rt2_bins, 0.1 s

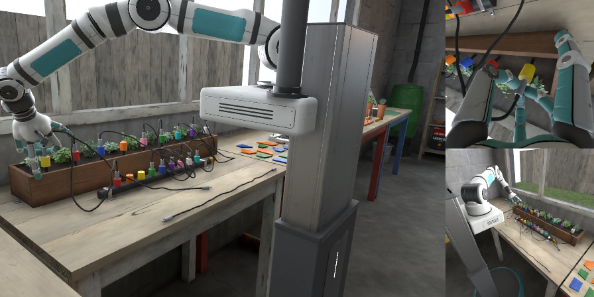R 642 384 156, 29 -42 -86, 87 49 6, 11, tips 0 -13 132, 89 -29 145, 8 13 133, -7 11 131, -89 -29 145. Base. Camera -383 826 455, 59 -77 -25, -78 -62 5

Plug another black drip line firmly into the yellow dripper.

0 128 128 129 138 132 118 236 128 128 128 128 128 128 129 128 128 128 128 128 128 128 128 128 128 128
